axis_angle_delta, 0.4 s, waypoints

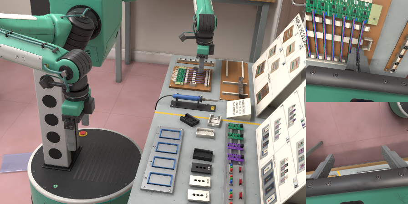R 208 -661 928, 0 0 -100, 0 100 0, 110. L 513 58 806, 0 0 -100, 0 100 0, 5. Base. Camera 543 -1580 1621, -12 85 -52, 99 16 3

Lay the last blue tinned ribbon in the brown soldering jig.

right position: 0.0 0.0 0.0; rotation: -0.53 -0.84 -0.02 0.1
left position: -0.1 0.0 0.1; rotation: 0.64 -0.76 -0.12 0.4; gripper: 0.9
base: 0.0 0.1 0.0
